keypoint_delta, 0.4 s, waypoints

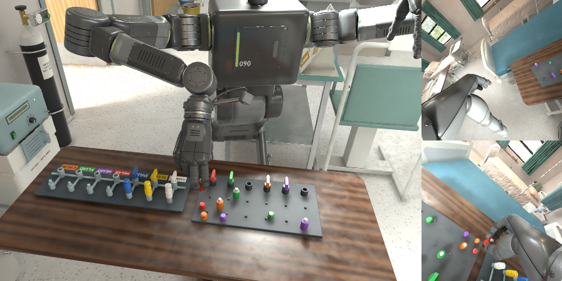R -19 501 558, 0 100 -1, -12 -1 -99, 7, tips 15 36 124, 24 59 125, 6 58 125, -10 42 57, -21 40 52. L 441 251 742, 0 100 0, -9 0 100, 96, tips 15 12 123, 21 -106 124, 4 -106 125, -13 -107 122, -28 -104 102. Base. Camera 1476, 0 57 82, 100 0 0

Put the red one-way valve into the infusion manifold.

R381500529496500495500500509t502512497i499494498m500494497r500500499l500500500 L501501500500499500500499500 B500500500
